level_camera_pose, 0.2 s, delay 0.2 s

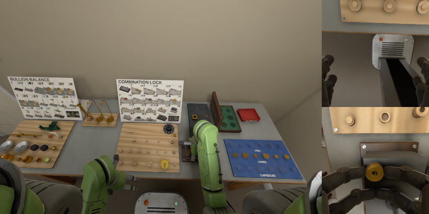R 178 733 247, 0 100 0, 1 0 100, 22, tips 19 -19 130, 18 18 130, -18 6 130, -18 -7 130. L -183 683 87, 0 100 0, 100 0 -2, 126, tips 18 74 147, 18 -74 147, -18 -74 147, -18 74 147. Base. Camera 803, 0 79 61, 100 0 0
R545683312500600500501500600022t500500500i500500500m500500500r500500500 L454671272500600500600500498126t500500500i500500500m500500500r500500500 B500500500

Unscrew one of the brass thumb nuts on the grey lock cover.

R544683314500600500453500588005t500510496i500485494m500488493r500513493
